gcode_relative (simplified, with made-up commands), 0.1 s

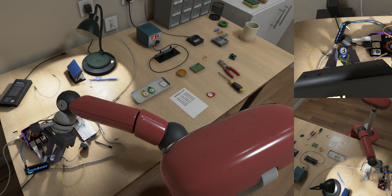R 50 669 19, -52 30 -80, 49 87 0, 35. Camera -178 313 693, 63 7 -77, 15 -99 3

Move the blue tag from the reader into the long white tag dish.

G91 G1 X-0.5 Y0.4 Z0.2 A-0.2 B0.0 C0.1 S0.0
